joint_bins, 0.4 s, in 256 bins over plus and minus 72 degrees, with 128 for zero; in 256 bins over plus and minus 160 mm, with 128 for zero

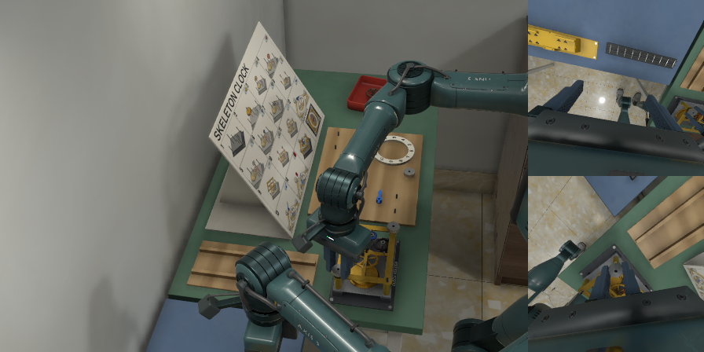R joints 88 7 -92 82 -92 88 -169, 454 38 80, 0 -1 -100, 90 -43 0, 22. L joints 97 51 -88 85 94 -98 34, 515 307 172, 0 0 -100, 0 -100 0, 110. Torso joints 337. Base. Camera 323 913 1139, 21 -70 -68, -97 -22 -7

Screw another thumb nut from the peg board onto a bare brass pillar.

127 128 127 128 127 127 128 0 128 128 128 128 128 128 128 255 128 128 128 128
